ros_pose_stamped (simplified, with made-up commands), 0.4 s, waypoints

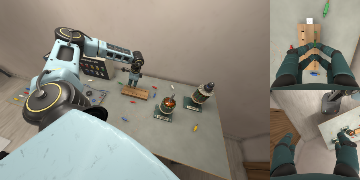R 273 -387 590, 0 0 -100, 0 100 0, 112, tips 19 -66 131, 19 66 131, -19 66 131, -19 -66 131. L 439 369 84, -5 11 -99, 90 43 0, 2, tips 18 8 131, 19 -10 131, -19 -6 131, -19 5 130. Base. Head 42 54. Camera 107 50 644, 43 39 -81, 67 -74 0
right_pose: {position: {x: 0.2728, y: -0.3872, z: 0.5895}, orientation: {x: 0.001, y: -1.000, z: -0.001, w: 0.001}}
right_gripper: {position: 0.1117}
right_thumb: {thumb_x: 0.0186, thumb_y: -0.0658, thumb_z: 0.1312}
right_index: {index_x: 0.0186, index_y: 0.0657, index_z: 0.1312}
right_middle: {middle_x: -0.0186, middle_y: 0.0657, middle_z: 0.1312}
right_ring: {ring_x: -0.0186, ring_y: -0.0657, ring_z: 0.1312}
left_pose: {position: {x: 0.4393, y: 0.3690, z: 0.0840}, orientation: {x: -0.532, y: -0.844, z: -0.032, w: 0.052}}
left_gripper: {position: 0.0020}
left_thumb: {thumb_x: 0.0185, thumb_y: 0.0084, thumb_z: 0.1309}
left_index: {index_x: 0.0186, index_y: -0.0098, index_z: 0.1312}
left_middle: {middle_x: -0.0186, middle_y: -0.0065, middle_z: 0.1305}
left_ring: {ring_x: -0.0186, ring_y: 0.0051, ring_z: 0.1304}
base: {forward: 0.0000, left: 0.0000, turn_left: 0.000}
head: {pan: 0.735, tilt: 0.943}

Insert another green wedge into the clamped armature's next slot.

right_pose: {position: {x: 0.2732, y: -0.3877, z: 0.5893}, orientation: {x: 0.001, y: -1.000, z: -0.001, w: 0.001}}
left_pose: {position: {x: 0.4820, y: 0.2437, z: 0.1710}, orientation: {x: -0.323, y: -0.944, z: -0.019, w: 0.068}}
left_gripper: {position: 0.0000}
left_thumb: {thumb_x: 0.0185, thumb_y: 0.0003, thumb_z: 0.1274}
left_index: {index_x: 0.0186, index_y: 0.0024, index_z: 0.1256}
left_middle: {middle_x: -0.0186, middle_y: 0.0035, middle_z: 0.1257}
left_ring: {ring_x: -0.0186, ring_y: -0.0052, ring_z: 0.1260}
base: {forward: -0.0001, left: -0.0001, turn_left: 0.000}
head: {pan: 0.733, tilt: 0.942}
